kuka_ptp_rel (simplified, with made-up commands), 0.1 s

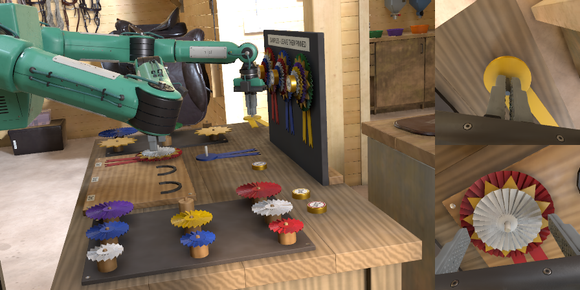R joints 68 17 -82 111 70 -99 108, 444 21 940, 0 0 -100, -27 -96 0, 101. L joints 80 27 -83 43 -98 85 -114, 797 333 938, 0 -1 -100, 77 -64 1, 6. Torso joints 687. Base. Camera 401 -1429 1281, 14 96 -24, 98 -17 -8

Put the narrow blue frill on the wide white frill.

R: PTP_REL {A1 0.03, A2 2.77, A3 0.80, A4 2.74, A5 0.76, A6 -0.48, A7 -0.15}
L: PTP_REL {A1 0.96, A2 0.68, A3 0.09, A4 2.66, A5 0.14, A6 1.19, A7 0.92}
L: GRIP(0.4)
